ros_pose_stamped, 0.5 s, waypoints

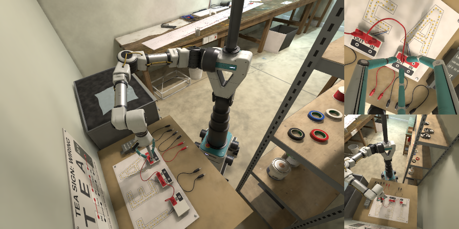R 597 -214 78, 5 0 -100, -48 -88 -2, 29, tips 0 -20 200, 18 11 199, -18 10 199. Base. Camera 860 178 835, -56 -42 -72, -50 86 -11
pose: {position: {x: 0.5966, y: -0.2135, z: 0.0780}, orientation: {x: -0.969, y: 0.247, z: -0.025, w: 0.004}}
gripper: {position: 0.0287}
thumb: {thumb_x: 0.0000, thumb_y: -0.0202, thumb_z: 0.1998}
index: {index_x: 0.0182, index_y: 0.0106, index_z: 0.1990}
middle: {middle_x: -0.0181, middle_y: 0.0105, middle_z: 0.1990}
base: {forward: 0.0000, left: 0.0000, turn_left: 0.000}

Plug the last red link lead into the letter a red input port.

pose: {position: {x: 0.5196, y: -0.1606, z: 0.0910}, orientation: {x: -0.964, y: 0.265, z: -0.013, w: 0.000}}
gripper: {position: 0.0252}
thumb: {thumb_x: 0.0000, thumb_y: -0.0188, thumb_z: 0.1998}
index: {index_x: 0.0166, index_y: 0.0094, index_z: 0.1993}
middle: {middle_x: -0.0169, middle_y: 0.0093, middle_z: 0.1994}
base: {forward: -0.0001, left: -0.0001, turn_left: 0.000}
